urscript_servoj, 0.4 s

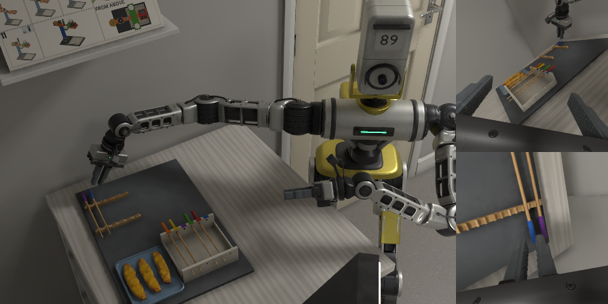R joints 109 107 -94 52 -105 67 -89, 190 -849 74, 28 -43 -86, 47 -72 51, 13. L joints 54 4 -69 112 -138 35 -25, 316 -245 166, 10 -99 -12, -77 -1 -64, 110. Torso joints 307. Base. Camera 1477 -255 1258, -77 -10 -63, -10 99 -4
servoj([1.9070, 1.8659, -1.6357, 0.9122, -1.8259, 1.1753, -1.5458]) # right
rq_move(225) # right
servoj([0.9347, 0.0626, -1.2074, 1.9509, -2.4066, 0.6082, -0.4326]) # left
rq_move(0) # left
set_torso([0.307])
set_base([0.000, 0.000, 0.0000])

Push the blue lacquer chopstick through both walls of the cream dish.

servoj([1.9137, 1.8367, -1.6991, 0.8526, -1.7799, 1.1264, -1.5669]) # right
set_base([0.000, 0.000, 0.0005])
